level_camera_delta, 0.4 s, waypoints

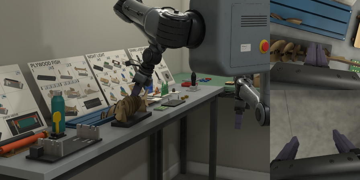R 496 509 2098, -4 100 8, 28 -6 96, 94. L -8 362 2026, -40 90 18, 40 0 92, 5. Base. Camera 1321, 0 16 99, 100 1 0

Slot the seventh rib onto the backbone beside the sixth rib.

L500505500500500500515 B500500500
